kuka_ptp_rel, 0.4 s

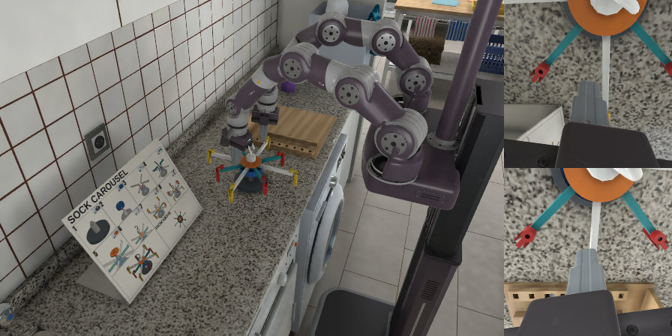R joints -11 44 29 70 0 34 -92, 530 -96 154, 5 1 -100, 97 23 6, 0. L joints -12 55 13 70 0 38 -92, 563 83 155, 6 -1 -100, -97 23 -6, 0. Torso joints 919. Base. Camera 82 1124 971, 30 -75 -59, -93 -38 0

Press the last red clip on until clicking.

R: PTP_REL {A1 -3.27, A2 -6.92, A3 5.21, A4 9.54, A5 0.32, A6 -5.31, A7 1.28}
L: PTP_REL {A1 -0.08, A2 14.33, A3 -7.72, A4 -18.36, A5 0.06, A6 9.64, A7 1.49}
